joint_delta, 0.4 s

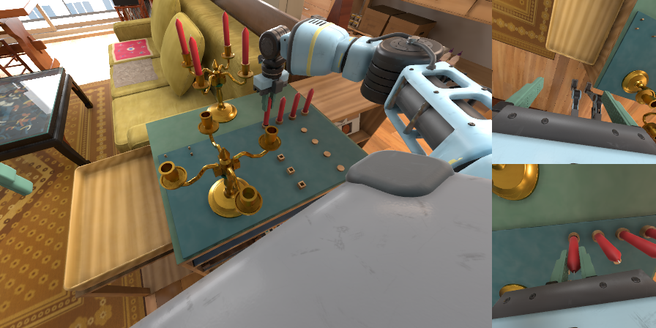R joints 119 44 -96 58 93 -83 13, 639 -411 112, 0 1 -100, 2 -100 -1, 20. L joints 130 47 -75 108 -77 108 -116, 473 225 305, 0 0 -100, 0 -100 0, 110. Torso joints 339. Base. Head -32 54. Camera 199 -39 529, 50 -31 -81, -53 -85 0

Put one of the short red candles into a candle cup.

R582507512535515412528490 L501500501500501501500500 T499 B500500500
